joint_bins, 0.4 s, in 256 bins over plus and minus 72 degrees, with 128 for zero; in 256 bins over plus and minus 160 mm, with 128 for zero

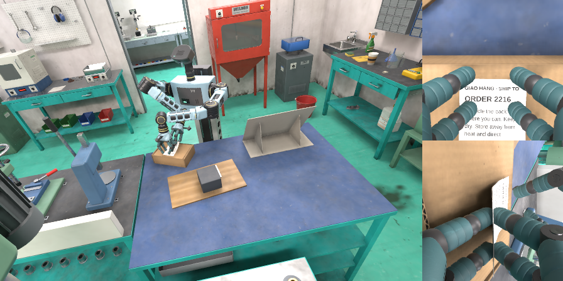R joints 123 -3 -128 123 -134 78 -41, 466 8 102, 87 1 -50, 50 1 87, 0, tips 18 -5 130, 19 6 130, -19 6 130, -19 -5 130. L joints 90 10 -85 71 -101 90 -29, 559 9 106, 18 1 -98, 2 -100 0, 29, tips 18 23 131, 19 -23 131, -19 -23 131, -19 23 131. Torso joints 672. Base. Camera 1442 748 936, -73 -35 -58, -34 93 -13

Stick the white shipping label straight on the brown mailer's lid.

128 128 128 128 128 128 128 1 128 128 128 128 128 128 128 128 128 128 128 128 126 129 127 128 127 125 128 67 128 128 128 128 128 128 128 128 128 128 128 128 128 128 128 128
